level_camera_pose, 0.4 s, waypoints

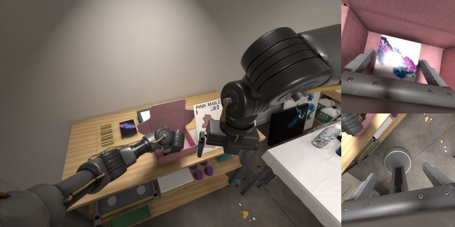R 146 371 222, 0 100 0, 99 0 -15, 110. L -10 716 503, -19 85 49, 94 0 35, 110. Base. Camera 753, 0 68 74, 100 0 0
R537593305500600500599500485110 L498679376481585549594500535110 B500500500

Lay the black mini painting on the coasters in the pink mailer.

R537593306500600500599500485110 L498676376482585549594500535110
